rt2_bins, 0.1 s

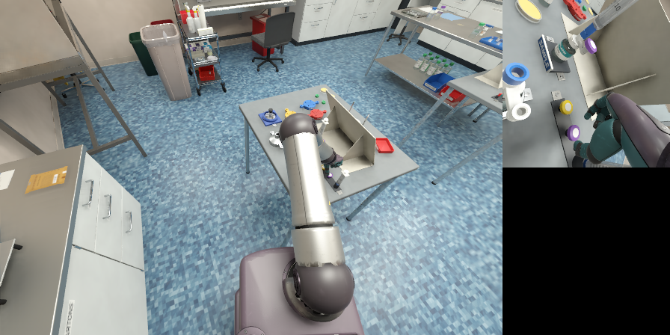R 595 -286 925, -18 -24 -95, 80 -59 0, 26, tips 15 18 124, 15 76 125, 6 44 74, -10 40 66, -21 39 59. Base. Camera 17 151 1748, 59 -2 -80, -4 -100 0

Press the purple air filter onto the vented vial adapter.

0 127 126 122 128 128 128 186 128 128 128 128 128 128 128 128 128 128 128 128 128 128 128 128 128 128
